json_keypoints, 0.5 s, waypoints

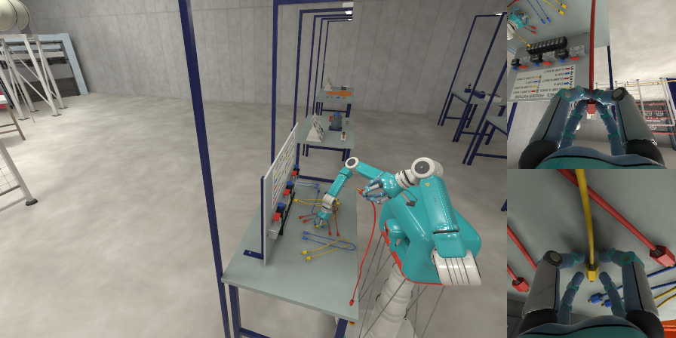R 408 -390 15, 22 12 -97, 23 96 17, 34, tips 0 -22 122, 23 0 122, 0 26 123, -26 0 123. L 375 196 681, 60 -32 -73, -12 87 -48, 12, tips 0 9 121, 9 0 122, 0 -17 123, -17 0 123. Base. Camera 719 1002 1230, 9 -87 -48, -100 -9 -2
{"right": {"points": [381.2, -404.2, 131.1, 401.5, -415.6, 10.3, 414.1, -363.7, 19.8], "thumb": [0.0, -22.1, 121.6], "index": [22.6, 0.0, 121.7], "middle": [0.0, 25.6, 123.0], "ring": [-25.6, 0.0, 123.1]}, "left": {"points": [302.5, 235.3, 768.7, 372.9, 210.4, 673.4, 376.8, 182.4, 689.1], "thumb": [0.0, 8.9, 120.9], "index": [9.3, 0.0, 121.6], "middle": [0.0, -16.8, 122.7], "ring": [-16.8, 0.0, 122.6]}, "base": [0.0, 0.0, 0.000]}

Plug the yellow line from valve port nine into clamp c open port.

{"right": {"points": [379.7, -404.8, 129.4, 400.5, -412.0, 9.2, 411.3, -367.8, 17.4], "thumb": [0.0, -18.9, 123.2], "index": [19.3, 0.0, 123.3], "middle": [0.0, 19.3, 123.0], "ring": [-19.2, 0.0, 123.2]}, "left": {"points": [303.1, 234.6, 768.8, 374.2, 204.5, 676.4, 376.6, 187.1, 686.1], "thumb": [0.0, -9.1, 108.8], "index": [-18.6, 0.0, 99.6], "middle": [0.0, 14.2, 100.7], "ring": [14.3, 0.0, 100.5]}}
